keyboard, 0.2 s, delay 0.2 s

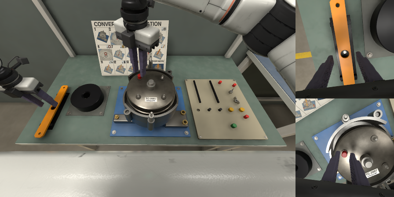R -33 306 326, 0 100 0, 81 0 -59, 26. L -498 471 271, 0 100 0, 100 0 0, 61. Base. Head 0 57. Camera 520, 0 84 54, 100 0 0

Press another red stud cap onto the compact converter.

R> d38 f4 w9 q3 z6
